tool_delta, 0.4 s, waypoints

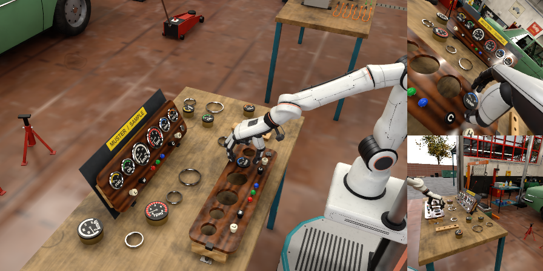R 191 1028 1150, 0 100 1, -97 0 24, 66, tips 21 23 177, 34 110 178, 9 110 178, -14 58 93, -30 55 84. Base. Camera 1114, 2 62 78, 100 -3 0

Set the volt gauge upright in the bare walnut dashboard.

R436506477501500514507t500497500i500503500m500503500r500499501l500500500 B500500500
